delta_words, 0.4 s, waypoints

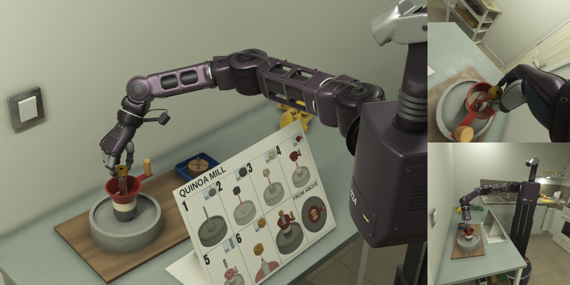R -218 977 1303, 0 100 0, -64 0 -76, 18, tips 13 17 105, 13 59 105, 5 37 62, -8 33 56, -18 33 50. Base. Camera 1175, 0 57 82, 100 -1 0

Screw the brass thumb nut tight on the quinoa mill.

R right 1 away 1 cw 29 close 18t501523494i503479494m500500495r500500496l501500497 B500500500
